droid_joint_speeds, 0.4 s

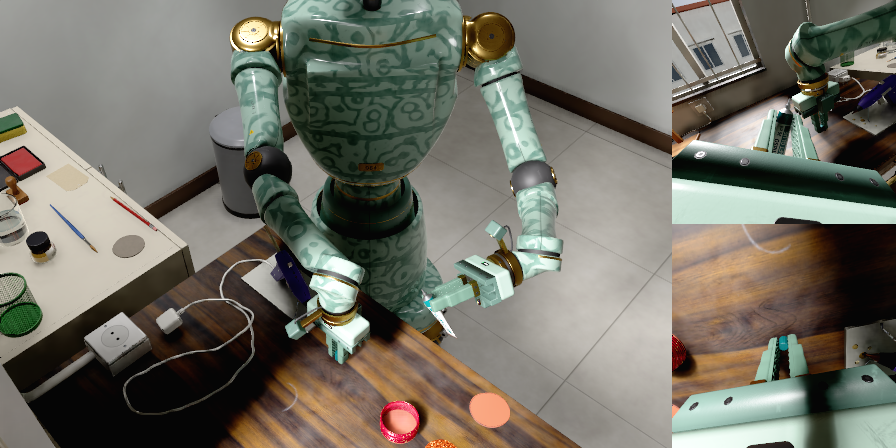R joints 85 -1 -59 35 89 -111 -68, 664 -84 18, -1 -1 -100, -71 -71 2, 13. L joints 53 19 -21 78 115 -65 106, 674 78 171, 40 -91 -10, -82 -30 -49, 21. Torso joints 208. Camera 1386 -71 1040, -72 -1 -69, 1 100 -3

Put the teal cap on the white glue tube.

[-0.02, 0.11, 0.04, 0.26, 0.07, -0.11, 0.14, 0.91, 0.00, 0.00, 0.00, 0.01, 0.00, 0.00, 0.00, 0.83, 0.000]
